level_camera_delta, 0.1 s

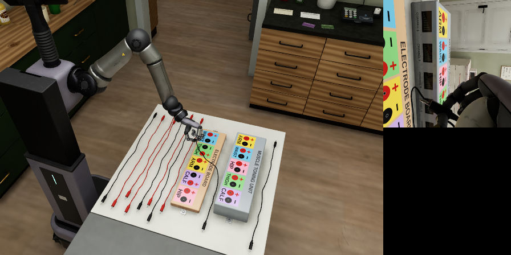R 23 1048 992, 6 79 -62, 99 -11 -4, 2, tips 14 27 90, 16 46 90, 5 38 52, -9 37 46. Base. Camera 1185, 0 69 72, 100 -1 0

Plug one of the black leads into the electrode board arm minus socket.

R475500466479491506498t502511494i502490494m500500500r500500500 B500500500
